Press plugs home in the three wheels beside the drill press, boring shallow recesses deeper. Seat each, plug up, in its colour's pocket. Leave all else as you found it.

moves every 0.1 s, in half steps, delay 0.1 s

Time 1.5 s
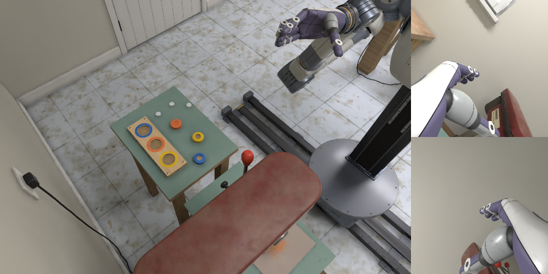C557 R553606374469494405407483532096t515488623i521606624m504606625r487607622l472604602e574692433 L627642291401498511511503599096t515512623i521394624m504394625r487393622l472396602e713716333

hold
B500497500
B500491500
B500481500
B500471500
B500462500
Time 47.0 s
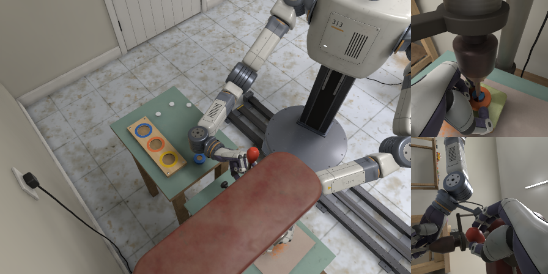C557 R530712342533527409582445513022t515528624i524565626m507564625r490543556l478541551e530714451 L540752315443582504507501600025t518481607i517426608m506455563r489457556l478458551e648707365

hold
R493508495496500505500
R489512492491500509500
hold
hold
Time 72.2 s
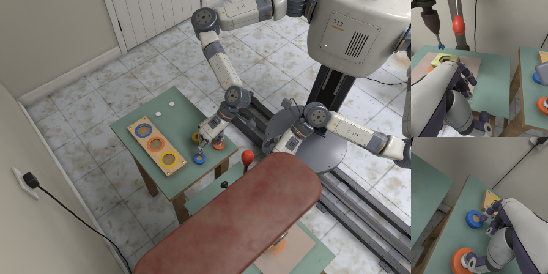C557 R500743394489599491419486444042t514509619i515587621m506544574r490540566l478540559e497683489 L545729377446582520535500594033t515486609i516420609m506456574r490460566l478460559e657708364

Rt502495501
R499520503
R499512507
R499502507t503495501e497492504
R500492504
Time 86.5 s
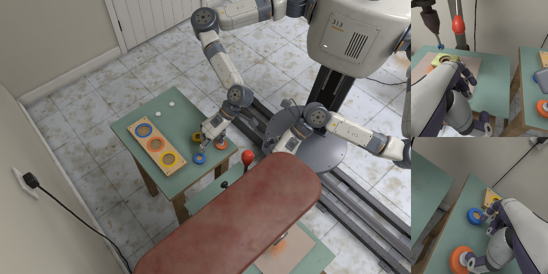C557 R502743395489599493418487444042t516508619i515587621m506544574r490540566l478540559e497682489 L545729377446582520535500594033t515486609i516420609m506456574r490460566l478460559e656708364

Rt499501500
Rt499500500
hold
R497506499
R497502499t499499500
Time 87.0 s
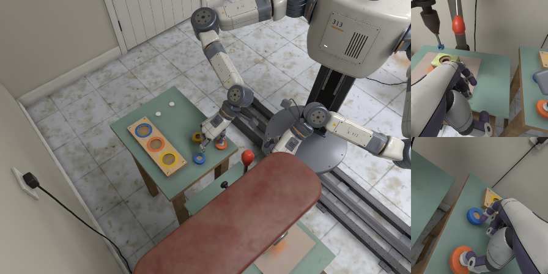C557 R502743395489599492418487444041t515509619i515587621m506544574r490540566l478540559e497682489 L545729377446582520535500594033t515486609i516420609m506456574r490460566l478460559e656708364

R497496499t498499500
R498488501
R501484502500492500500t500505495i501489487
R505490504501478497500t502511488
R507498505500468496500t502510488i501490489
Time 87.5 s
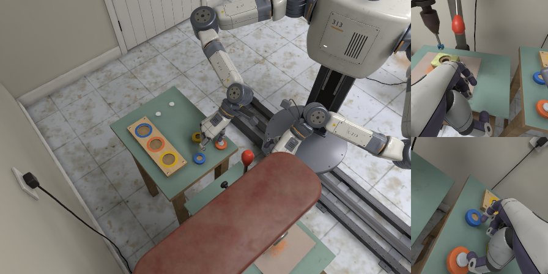C557 R502741395489599492421487441035t514511617i516579615m506544574r490540566l478540559e497681490 L545729377446582520535500594033t515486609i516420609m506456574r490460566l478460559e656708364

R507500508500462496500t502508492i501492497e494480538
R508500507502462495500t501506497i500494499e494482535
R507500505502462495500t501503499i501495499e497488531
R507500505502464495500e498488529
R506500506502464495500t500501500
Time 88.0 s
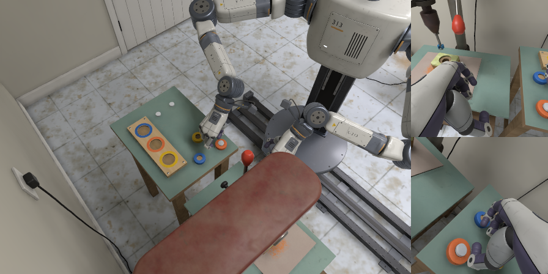C557 R504741396496600491441490420019t516522606i517570608m506544574r490540566l478540559e495678498 L545729377446582520535500594033t515486609i516420609m506456574r490460566l478460559e656708363

R508500507502462495500t500501500i500499500
R508502507502462495500t500502500i499500500
R507500505502464495500i500497500m500500499r500500499
R507500505502464495500t501502500i500500501m500500501r499500500
R507500505503462496500t500502500i500498500m500500499r500500499
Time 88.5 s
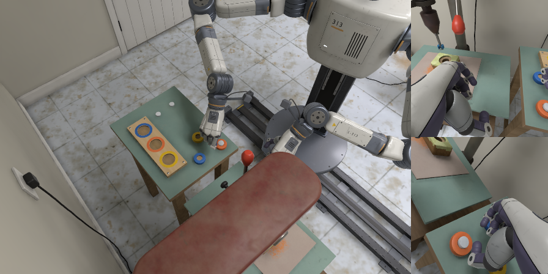C557 R506741398503600493472494404016t517525606i517567607m506544574r490540566l478540559e495675504 L545729377446582520535500594033t515486609i516420609m506456574r490460566l478460559e657708364

R510500506503462496500t500501500i500501500m500500501r500500501
R508500507502462495500
R507500505502462495500
R506502503500466496500e500496491
R508508502500470496500
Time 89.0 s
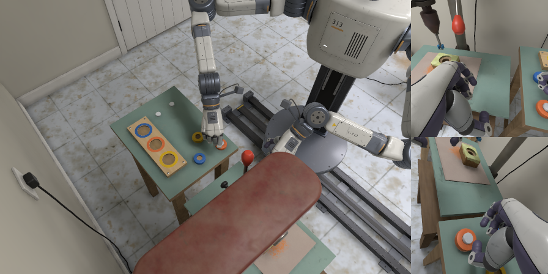C557 R508741399509600496505496400015t517526606i517568607m506544575r490540566l478540559e495672504 L545729377446582520535500594033t515486609i516420609m506456574r490460566l478460559e657708364

R505510502501480497500
R504508503
R501502502500498500500
hold
hold
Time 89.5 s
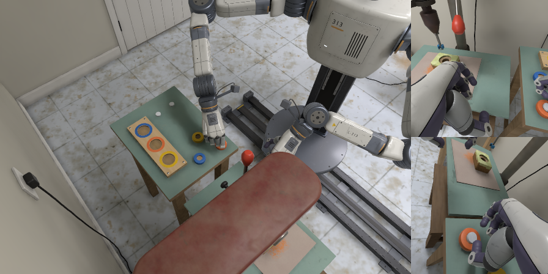C557 R510742400511599498516496401015t517526606i517568607m506544575r490540567l478540559e495673503 L545729377446582520535500594033t515486609i516420609m506456574r490460566l478460559e657708364

R500522500501500497500
R500540500
R502540499
R499522498
hold
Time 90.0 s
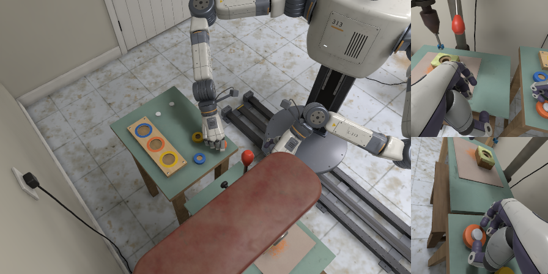C557 R510748400512599498516496401015t517526606i517568607m506544575r490540567l478540559e495676502 L545729377446582520535500594033t515486609i516420609m506456574r490460566l478460559e657708364

hold
Rt501505500i501495500
hold
Ri500495500
Rt500502500i500496500
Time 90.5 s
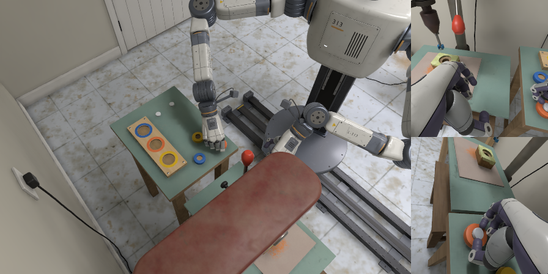C557 R510749400512599498516496401009t518530606i518564608m506544575r490540567l478540559e495676502 L545729377446582520535500594033t515486609i516420609m506456574r490460566l478460559e657708364

Rt500498500i499500500
Rt500499499i501498499m500500499r500500499
Rt500503498i501495498m500500497r500500497l501500498
Rt500507498i501492497
Rm500500497r500500497l501501497
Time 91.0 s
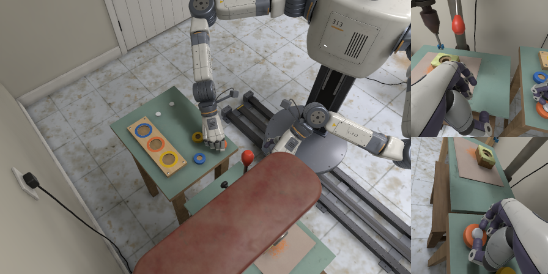C557 R510749400512599498516496401008t517530606i518562607m506544573r490540565l479540558e495676502 L545729377446582520535500594033t515486609i516420609m506456574r490460566l478460559e657708364

Rt501507497i501493497m500500497r500500497
Rm500500497r500500497l500500498
R500502500m500500497r500500497l500500498
Rm500500497r500500497l500500498
hold
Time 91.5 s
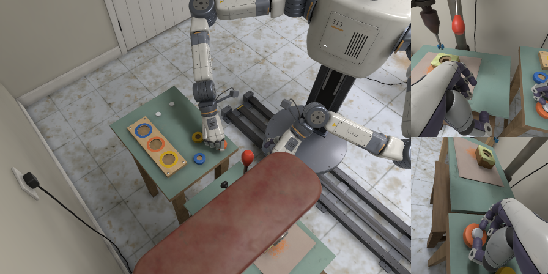C557 R510749400512599498516496401007t518530607i518562608m506544568r490540561l479540555e495676502 L545729377446582520535500594033t515486609i516420609m506456574r490460566l478460559e657708364

Rm500500497r500501497l500501498
hold
R500498500m500500497l500501498
R500490500t500506497m500501498r499501498l500501498
R497484504500504500500
R493480508501510502500
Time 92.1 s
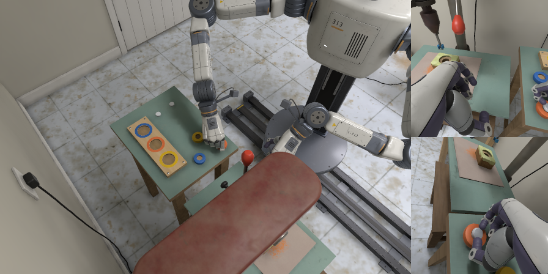C557 R510748400512599498516496401007t518530607i518562608m506544564r490541557l478542552e495676502 L545729377446582520535500594033t515486609i516420609m506456574r490460566l478460559e657708364

R488484516503518505500m500501499r500502499
R480490522504528507500
R478498526505534509500
R475500530505536509500e500484525
R477500529505536509500
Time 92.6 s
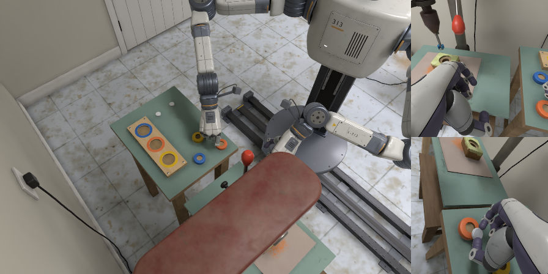C557 R506745404507600499498499400008t518530607i518562608m506545563r490543555l478542551e495672507 L545729377446582520535500594033t515486609i516420609m506456574r490460566l478460559e657708364

R477500529505536509500
R477502529504538507500
R477502529504538507500
R477500529505538509500
R476500527507536508500
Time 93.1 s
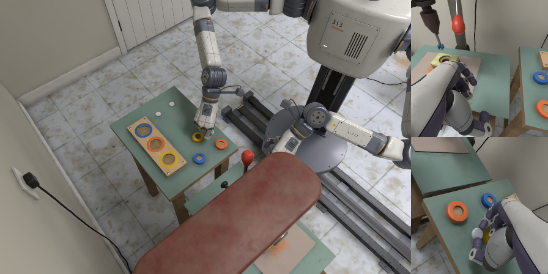C557 R500745412500600501466501406008t518530607i518562608m506545563r490543555l478542551e495672513 L545729377446582520535500594033t515486609i516420609m506456574r490460566l478460559e657708364

R474500528507536508500
R476500527505536509500
R476500527505536509500
R477502529505536509500
R478506526505534509500e499498489
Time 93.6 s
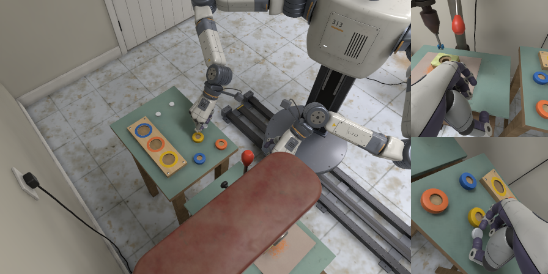C557 R493745419494600506438501422008t518530607i518562608m506545563r490543555l478542551e496673514 L545729377446582520535500594033t515486609i516420609m506456574r490460566l478460559e656708364

R484514520504526507500
R489516513503518505500
R495514507
R498508501
hold
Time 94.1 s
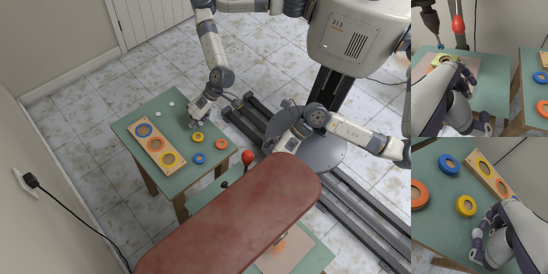C557 R489748424491599510423500436008t518530607i518562608m506545563r490543555l478542551e496673513 L545729377446582520535500594033t515486609i516420609m506456574r490460566l478460559e656708364

hold
hold
R500510500503500498500
R500520500508500498500
R500520500
R500514500502500499500t500505497i501494498
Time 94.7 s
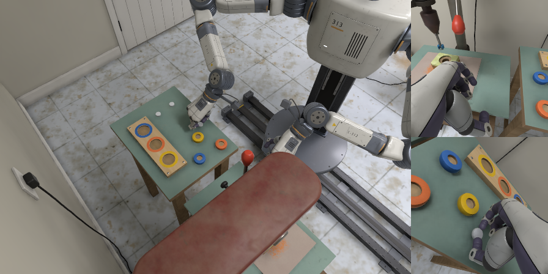C557 R489750424492599513423502436008t518530607i518562608m506545563r490543555l478542551e495674511 L545729377446582520535500594033t515486609i516420609m506456574r490460566l478460559e656708364

Rt500502499i500498499
Rt500499500i500501500
Rt500496501i500503500
Rt500494501i500505500
Rt499495500i499506500m500499505r500498504l500498504
